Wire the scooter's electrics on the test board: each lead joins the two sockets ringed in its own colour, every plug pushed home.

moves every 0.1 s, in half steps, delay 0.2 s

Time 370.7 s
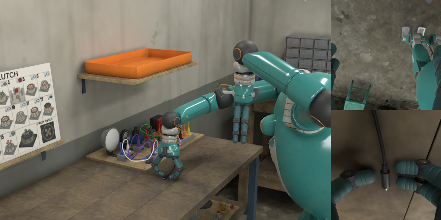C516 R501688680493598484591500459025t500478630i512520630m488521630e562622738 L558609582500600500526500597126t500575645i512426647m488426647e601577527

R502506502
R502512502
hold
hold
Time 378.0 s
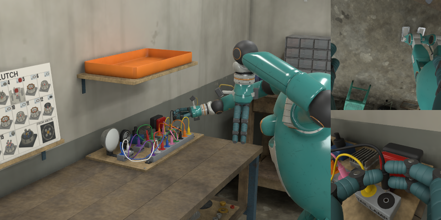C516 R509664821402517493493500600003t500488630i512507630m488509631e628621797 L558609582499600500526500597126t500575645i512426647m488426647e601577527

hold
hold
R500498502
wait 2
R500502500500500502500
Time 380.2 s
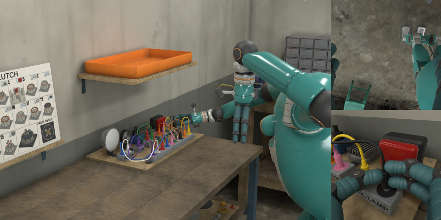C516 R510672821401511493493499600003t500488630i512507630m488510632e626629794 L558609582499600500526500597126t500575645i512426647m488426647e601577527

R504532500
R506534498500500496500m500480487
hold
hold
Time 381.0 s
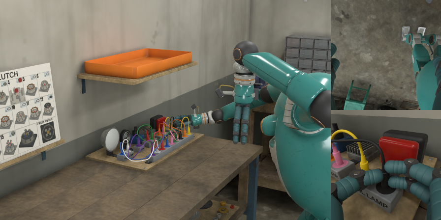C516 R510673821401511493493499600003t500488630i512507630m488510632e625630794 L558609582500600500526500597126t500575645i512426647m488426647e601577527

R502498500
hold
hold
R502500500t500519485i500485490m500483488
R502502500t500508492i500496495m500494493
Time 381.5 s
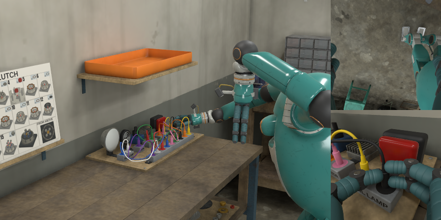C516 R510673821401512493493499600003t500488630i512507630m488510632e626629794 L558609582499600500526500597126t500575645i512426647m488426647e601577527

R504502500t500495499i500510499m500507497
R508500500t500490500i500514501m500511499
R520494501t500488501i500515501m500512500
R528486501t500492501i500508501m500507501
R536482502t500497500
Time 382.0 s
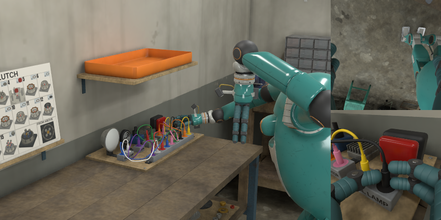C516 R511672821401512493493499600017t500482629i512516630m488517630e628628795 L558609582499600500526500597126t500575645i512426647m488426647e601577527

R538478502
R534480502t500501500
R526482501
R514490501
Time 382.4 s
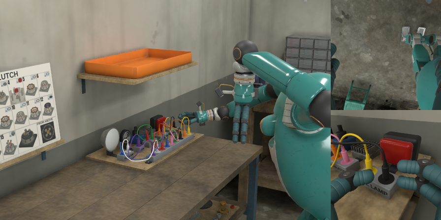C516 R519668821401512493493499600027t500477629i512522630m488521630e636623797 L558609582499600500526500597126t500575645i512426647m488426647e601577527

hold
hold
hold
hold
R500502500
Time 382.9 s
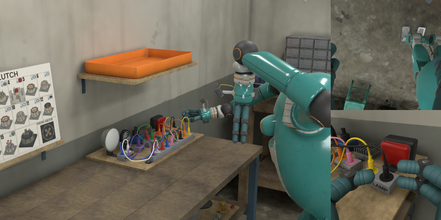C516 R521666821401512493493499600026t500478629i512522630m488521631e638621798 L558609582500600500526500597126t500575645i512426647m488426647e601577527

R502504500
hold
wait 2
R524486499500496500500t500491500i500508500m500509500
R552474497498490500500t500487503i500513503m500513503
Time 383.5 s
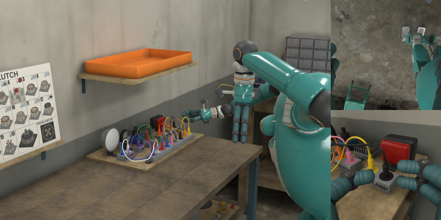C516 R522667821401512493493499600026t500478629i512522630m488521631e638621798 L558609582500600500526500597126t500575645i512426647m488426647e601577527

R573464490498480502500
R583462480498468504500
R586466470498462504500
R584470458498460504500
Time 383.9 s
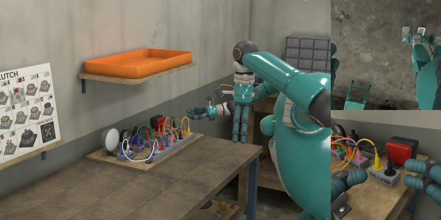C516 R534660820402511482482499598050t500466632i512533633m488533633e645610799 L558609582499600500526500597126t500575645i512426647m488426647e601577527

R581478450496462504500
R573486448496466502500
R563496449498472502500
R552502455498478502500
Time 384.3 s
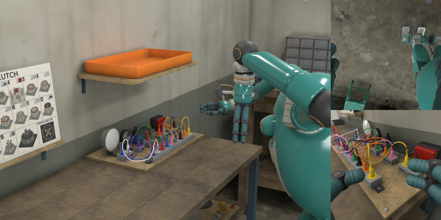C516 R552655810411508456456500590052t500465632i512534633m488534633e650602799 L558609582500600500526500597126t500575645i512426647m488426647e601577527

R542506462498486502500
R532506470
R519502483
hold
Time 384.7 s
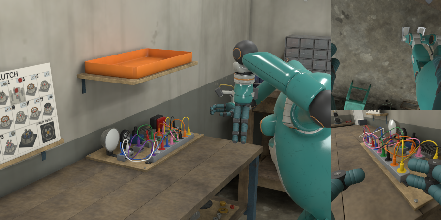C516 R563655800417507444444500583052t500465632i512534633m488534633e652598798 L558609582500600500526500597126t500575645i512426647m488426647e601577527

hold
hold
hold
hold
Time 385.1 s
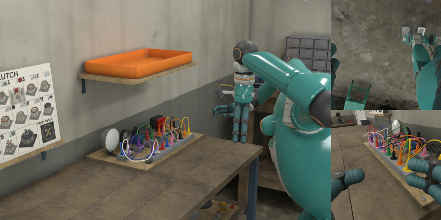C516 R565655799417507444444500583052t500465632i512534633m488534633e652597798 L558609582500600500526500597126t500575645i512426647m488426647e601577527

hold
hold
hold
hold
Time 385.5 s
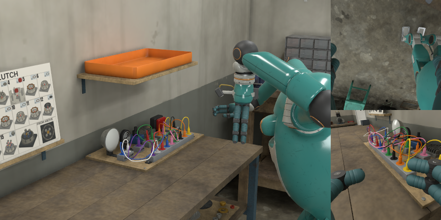C516 R565655799417507444444500583052t500465632i512534633m488534633e652597798 L558609582500600500526500597126t500575645i512426647m488426647e601577527

hold
hold
hold
hold
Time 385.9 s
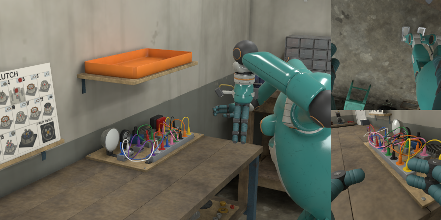C516 R565655799417507444444500583052t500465632i512534633m488534633e652597798 L558609582500600500526500597126t500575645i512426647m488426647e601577527

done
